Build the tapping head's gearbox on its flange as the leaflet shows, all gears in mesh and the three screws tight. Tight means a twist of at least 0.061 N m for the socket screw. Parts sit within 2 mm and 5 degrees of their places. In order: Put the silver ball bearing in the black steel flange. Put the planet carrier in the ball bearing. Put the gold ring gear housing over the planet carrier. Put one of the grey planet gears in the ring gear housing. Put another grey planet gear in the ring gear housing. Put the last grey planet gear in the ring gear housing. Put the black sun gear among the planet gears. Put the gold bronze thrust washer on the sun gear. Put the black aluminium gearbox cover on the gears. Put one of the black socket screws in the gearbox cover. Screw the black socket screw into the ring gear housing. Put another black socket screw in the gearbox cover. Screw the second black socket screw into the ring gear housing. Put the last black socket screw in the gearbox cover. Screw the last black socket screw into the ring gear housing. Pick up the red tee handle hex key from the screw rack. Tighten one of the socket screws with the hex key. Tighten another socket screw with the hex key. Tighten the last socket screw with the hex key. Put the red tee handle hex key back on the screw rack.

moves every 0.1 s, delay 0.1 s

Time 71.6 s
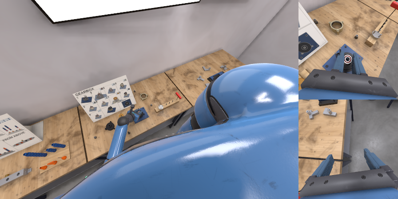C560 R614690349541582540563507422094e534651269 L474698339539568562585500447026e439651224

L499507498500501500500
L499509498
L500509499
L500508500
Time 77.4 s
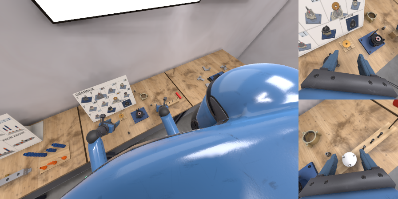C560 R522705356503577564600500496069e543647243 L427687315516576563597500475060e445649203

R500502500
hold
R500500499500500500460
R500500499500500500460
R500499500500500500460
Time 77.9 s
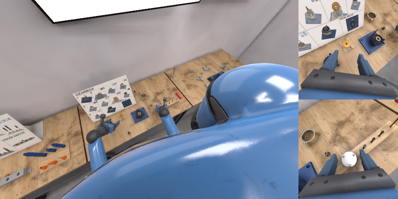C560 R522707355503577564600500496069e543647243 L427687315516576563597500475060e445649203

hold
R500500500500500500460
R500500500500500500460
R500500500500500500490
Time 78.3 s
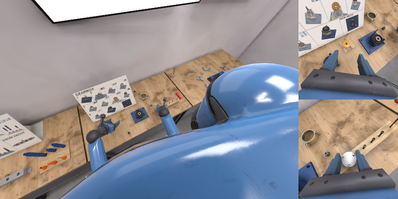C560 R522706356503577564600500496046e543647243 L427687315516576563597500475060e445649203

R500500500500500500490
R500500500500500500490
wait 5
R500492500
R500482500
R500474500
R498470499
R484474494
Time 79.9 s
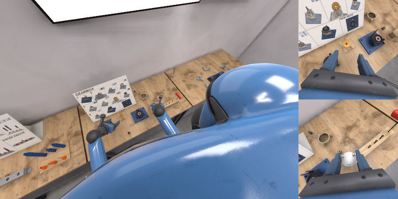C560 R512691352503577564600499495046e549647246 L427687315516576563597500475060e445649203

R448497483
R448497482
R451497483
R460499486
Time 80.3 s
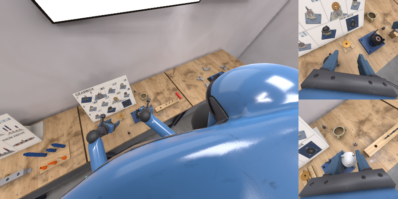C560 R487690344503577564600500495046e549649258 L427687315516576563597500475060e445649203

R471502490
R483503494
R492503497
R497502499
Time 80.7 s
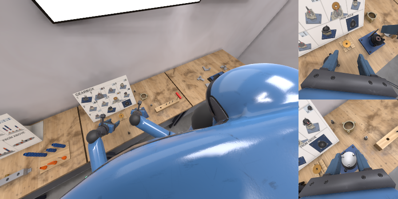C560 R474690340503577564600500495046e543651265 L427687315516576563597500475060e445649203

R499501500
hold
hold
R500500499
hold
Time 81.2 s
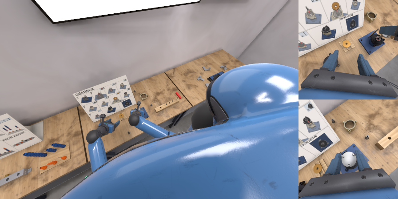C560 R472691340503577564600500495046e542651265 L427687315516576563597500475060e445649203

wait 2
R500504500
R499508500
R499511500
R500513499
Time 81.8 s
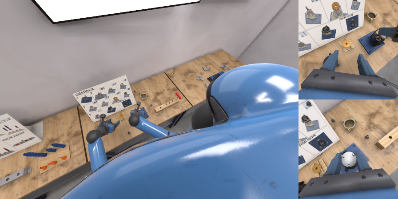C560 R472693340503577564600500495046e542651265 L427687315516576563597500475060e445649203

R500514499500500500500
R500513500
R500511500
R500509500
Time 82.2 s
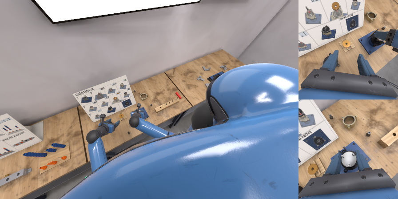C560 R472699339503577564600500495046e542651265 L427687315516576563597500475060e445649203

R500507500
R500506500
hold
hold
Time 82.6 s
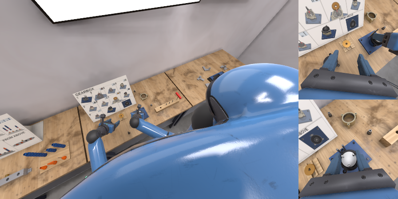C560 R472702340503577564600500495046e541651266 L427687315516576563597500475060e445649203

hold
R500501500
R500500500500500500510
R500500500500500500506
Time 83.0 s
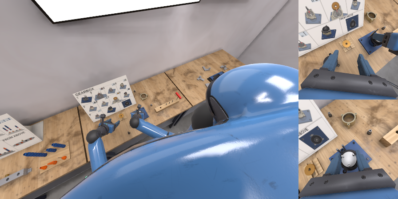C560 R472702340503577564600500495046e541651266 L427687315516576563597500475060e445649203

hold
hold
hold
hold
hold
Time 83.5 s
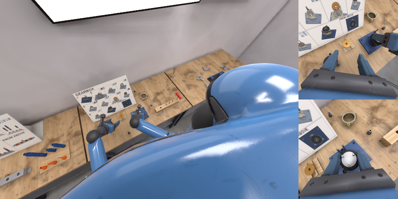C560 R472702339503577564600500495052e542651265 L427687315516576563597500475060e445649203

hold
R500495500
R500490500
R500483499
R501478503500500500540
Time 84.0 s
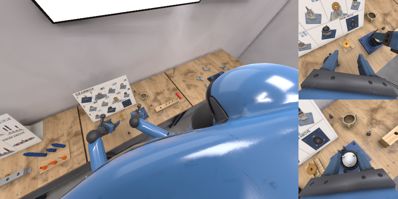C560 R472699339503577564600500495052e542651265 L427687315516576563597500475060e445649203

R503484520500496500540
R506495539501492500540
R508505549502491500540
R509511552503490500500
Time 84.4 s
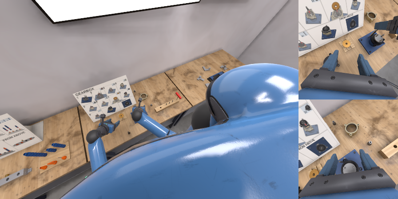C560 R474694351498576565600500503076e540651265 L427687315516576563597500475060e445649203

R509513552503489500500
R508513551503489500500
R508512551503490501500
R508512549502490501500
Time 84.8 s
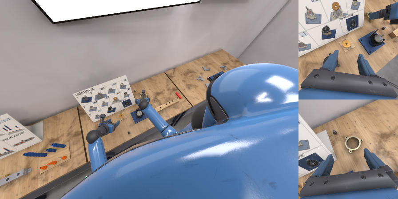C560 R478700374487574566598500519094e534651269 L427687315516576563597500475060e445649203

R507511540502492500500
R505510528502495500500
R503508516501497500500
R501505507
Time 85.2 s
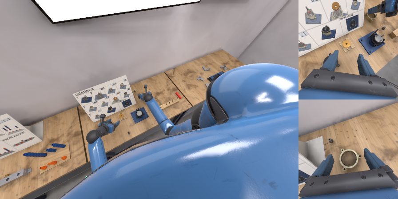C560 R482705389480572566596500529094e529650279 L427687314516576563597500475060e445649203

R500503502
hold
R500500500
R500501500500499500500
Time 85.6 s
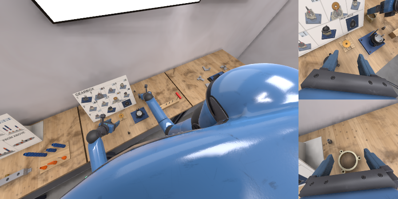C560 R482706390480572566596500529094e529650281 L427687315516576563597500475060e445649203

hold
hold
R500506500505500502500
R499512499510499504500
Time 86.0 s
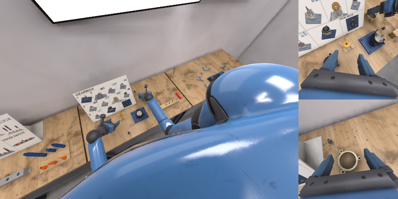C560 R482707390479571567595500530094e529650281 L427687315516576563597500475060e445649203

R500515498508499503500
R500513499
R500508500
hold
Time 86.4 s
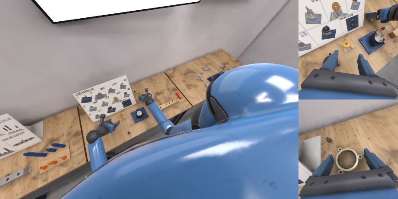C560 R481713390476564573595500531094e529650279 L427687315516576563597500475060e445649203

hold
R500499500500500500460
R500499500500500500460
R500500500500500500460
hold
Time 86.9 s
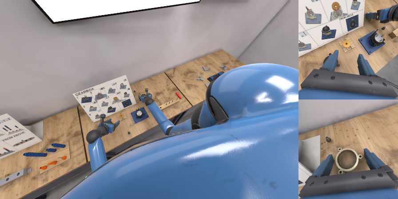C560 R481713390476564573595500531094e529650279 L427687315516576563597500475060e445649203

R500500500500500500460
R500499500500500500460
R500499500500500500490
R500499500500500500490
R500499500500500500490
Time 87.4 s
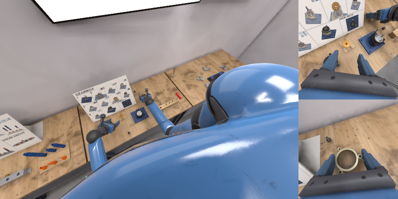C560 R482713390476564573595500531080e529650279 L427687315516576563597500475060e445649203

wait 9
R500491499
R500481498
R499466495500501500500
R499454489501503500500
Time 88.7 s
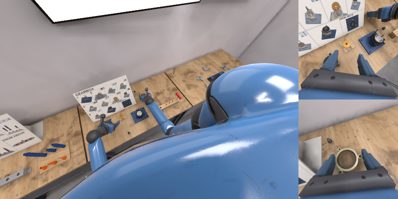C560 R482709390476565573595500531080e530651278 L427687314516576562597500475060e445649203

R498454478501505500500
R495462466500507500500
R494473457500509500500
R493483452500510501500
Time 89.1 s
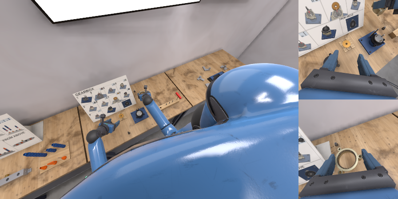C560 R480691380482565574597500524080e534651270 L427687315516576563597500475060e445649203

R493492449500510501500
R494497448501511500500
R494499448501511500500
R494500451500510500500
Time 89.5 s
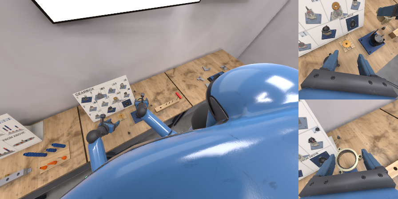C560 R477687358494564576600500509080e542651263 L427687315516576563597500475060e445649203

R495502461500508500500
R496503472500506500500
R498504483500504500500
R499503492
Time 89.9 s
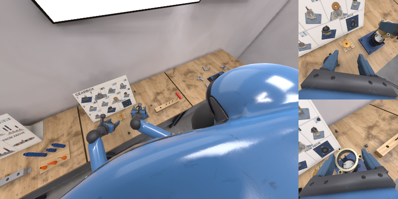C560 R474687342502564577600500497080e546650264 L427687315516576563597500475060e445649203

R499502497
R500501499
hold
hold
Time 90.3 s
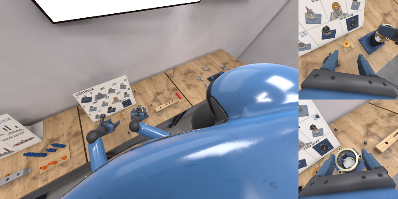C560 R474689339504564577600500495080e546650264 L427687315516576563597500475060e445649203

hold
R500504499
R500509499
R500511500
R500512500
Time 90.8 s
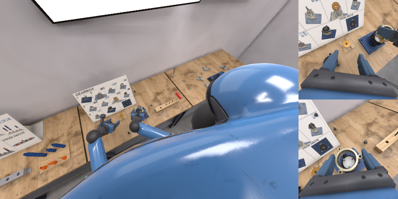C560 R474691339504564577600500495080e546650265 L427687315516576563597500475060e445649203

R500513499
R500513499
R500511499
R500509499
